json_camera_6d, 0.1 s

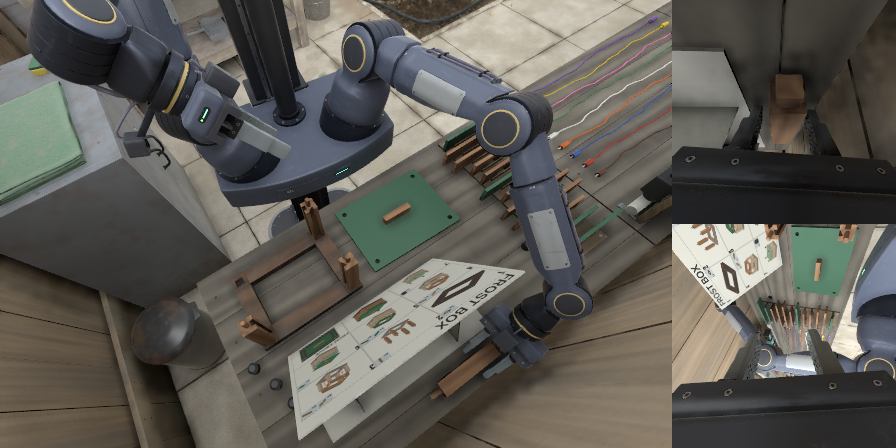R -88 -118 451, 71 29 64, -42 -56 71, 52. L 303 287 676, -46 73 51, 53 68 -51, 47. Base. Camera 777, -9 -46 -88
{"right": {"position": [-0.088, -0.118, 0.451], "rotation": [-0.563, 0.778, 0.279, -0.419, -0.560, 0.715], "gripper": 0.052}, "left": {"position": [0.303, 0.287, 0.676], "rotation": [0.716, -0.033, 0.698, 0.527, 0.682, -0.508], "gripper": 0.047}, "base": [0.000, 0.000, 0.000]}

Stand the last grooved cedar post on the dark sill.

{"right": {"position": [-0.088, -0.117, 0.451], "rotation": [-0.563, 0.778, 0.279, -0.419, -0.560, 0.714], "gripper": 0.052}, "left": {"position": [0.303, 0.287, 0.676], "rotation": [0.716, -0.034, 0.697, 0.526, 0.682, -0.508], "gripper": 0.007}, "base": [0.000, 0.000, 0.000]}
